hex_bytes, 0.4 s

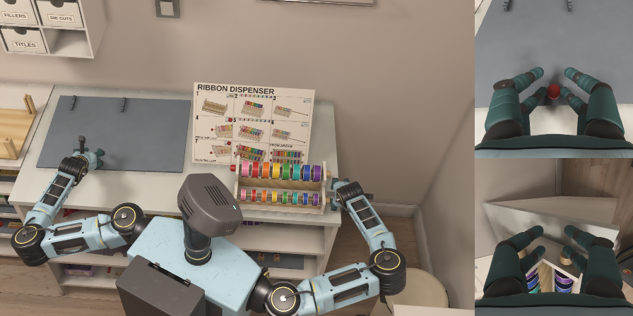R 377 1482 1064, 4 81 58, -5 59 -81, 30, tips 19 -23 131, 19 23 132, -19 23 131, -19 -22 131. L -485 1494 1230, 5 62 78, 100 0 -6, 29, tips 19 23 131, 19 -23 131, -19 -18 133, -19 17 133. Base. Camera 1544, 2 77 64, 100 -2 0

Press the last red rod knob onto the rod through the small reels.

800800800800800800BCD800800800800800800800800800800800800811A537078526715BDBC1800800800800800800800800800800800800800800800
